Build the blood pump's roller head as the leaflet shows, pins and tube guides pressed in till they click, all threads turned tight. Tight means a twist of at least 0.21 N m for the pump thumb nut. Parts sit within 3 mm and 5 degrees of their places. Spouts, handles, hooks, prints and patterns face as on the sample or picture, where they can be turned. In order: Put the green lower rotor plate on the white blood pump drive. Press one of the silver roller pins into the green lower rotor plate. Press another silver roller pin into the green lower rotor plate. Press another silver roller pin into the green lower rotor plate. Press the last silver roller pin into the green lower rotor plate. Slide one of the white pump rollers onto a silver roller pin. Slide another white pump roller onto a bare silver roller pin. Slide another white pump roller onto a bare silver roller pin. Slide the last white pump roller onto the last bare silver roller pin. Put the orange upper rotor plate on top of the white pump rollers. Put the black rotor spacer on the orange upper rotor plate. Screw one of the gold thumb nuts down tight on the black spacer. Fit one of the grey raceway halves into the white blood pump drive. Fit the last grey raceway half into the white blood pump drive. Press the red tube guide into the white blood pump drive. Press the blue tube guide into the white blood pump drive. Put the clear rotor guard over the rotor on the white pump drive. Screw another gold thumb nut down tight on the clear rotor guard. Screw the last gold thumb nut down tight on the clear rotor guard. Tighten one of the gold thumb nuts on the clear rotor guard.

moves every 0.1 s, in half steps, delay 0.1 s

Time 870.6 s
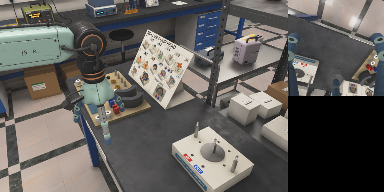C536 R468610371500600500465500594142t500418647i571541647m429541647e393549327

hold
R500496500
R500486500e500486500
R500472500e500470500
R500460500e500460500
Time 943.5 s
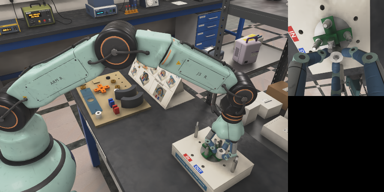C536 R564648375498600501597502477027t500478646i519511646m482510647e485554379

Ri501500500m498501500
Rt500499500
Rm499501500
hold
R500496500
R499476501i500501500
R494454503
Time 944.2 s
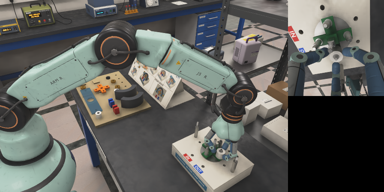C536 R564647375498600501597502477031t500476646i520511646m480512647e484553379

R472440515
R447442530
R427464544
R414492549t500497500i503501500m497501500
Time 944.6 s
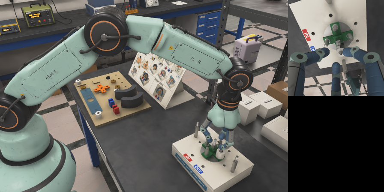C536 R556635380499600501597501477031t500476646i520512646m480512647e474539383

R409506552
R407512553m498501500
R406514555
R409514554
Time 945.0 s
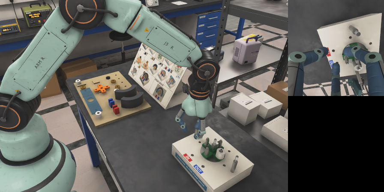C536 R536637391499600500597501477037t500474646i523513646m477513647e462527388

R410516553
R410516553
R409514552500500500500
R407514553
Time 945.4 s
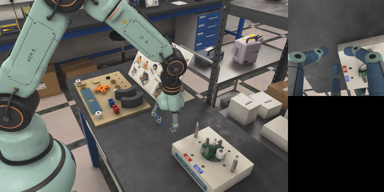C536 R516640403499600500597501477037t500473646i523513646m477513647e450520393

R410514553
R411514551
R411514551
R410514553
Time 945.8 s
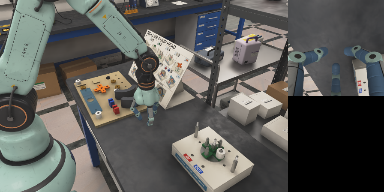C536 R496644415500600500597500476037t500473646i523513646m477513647e440516397

R409514552
R407516553500500500500
R410516553
R410516553
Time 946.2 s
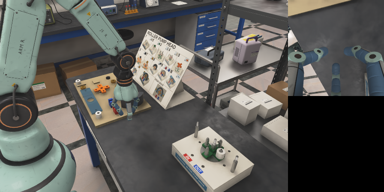C536 R476647426500600499597500476037t500473646i523513646m477513647e432514401

R409516552
R409516552
R414520551
R420522548
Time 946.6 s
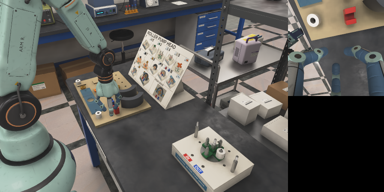C536 R456651438500600499597500476037t500473646i523513646m477513647e427513406

R435526538501500501500
R456526527
R479516514
hold
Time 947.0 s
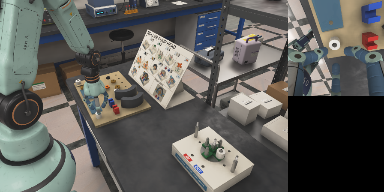C536 R443656445500600500597500476037t500473646i523513646m477513647e425515412

R500500500
hold
hold
hold
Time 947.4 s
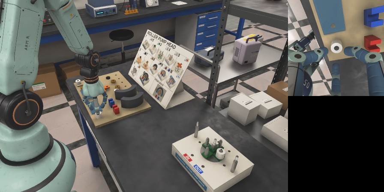C536 R443656445500600500597500476037t500473646i523513646m477513647e425515412

hold
R501500501
hold
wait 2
R497516506
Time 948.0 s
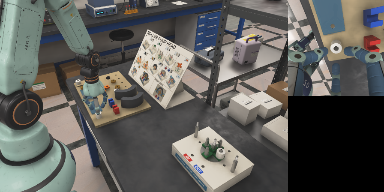C536 R443656446500600500597500476037t500473646i523513646m477513647e425515412

R497532509t500505500i496498500m505497500
R499534507
R500530503t500505500
R500518500t500505500i496498500m505497500
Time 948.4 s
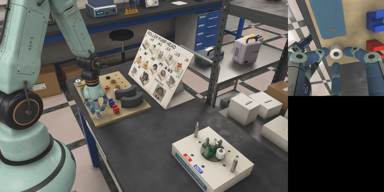C536 R443662447500600500597500476029t500478646i520512646m481511647e429520419

Rt500505500i496498500m505497500
Rt500505500i496498500m505497500
Rt500502499i497498499m504498498
Rt500507496i491495495m510494494
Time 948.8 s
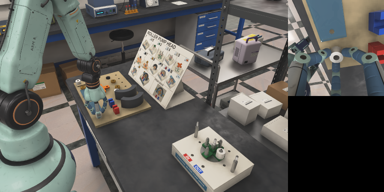C536 R443664447500600500597500476024t500481647i518511647m483510648e429520420

Rt500512493i485491491m516490490
R500496500t500513494i484491491m516490490
R504478498i485492492
R514458494
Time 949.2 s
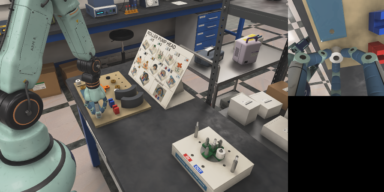C536 R443663447500600500597500476021t500482646i517509646m484509646e428519418

R540450480
R568454468
R586462460500502500500
R592470457
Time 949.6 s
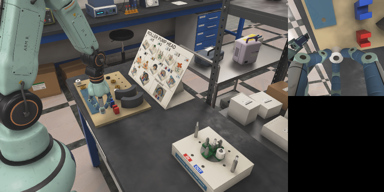C536 R454653442499600501597501476021t500482646i517509646m484509646e428514407

R593474455
R593476455
R596478453499502499500
R593478455
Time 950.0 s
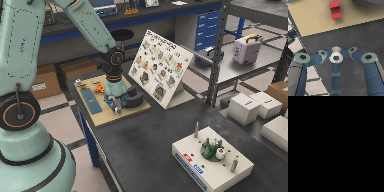C536 R474647432499600501597501475021t500482646i517509646m484509646e434514401

R593478455
R593480455
R594478454499502499500
R594478454
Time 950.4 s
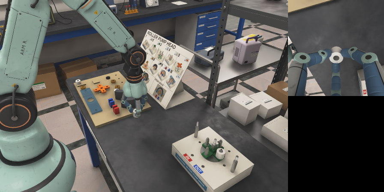C536 R495642422499600501597501475021t500482646i517509646m484509646e441517398

R594478454
R593480455499502499500
R593480455
R592480457i485493493m516490491
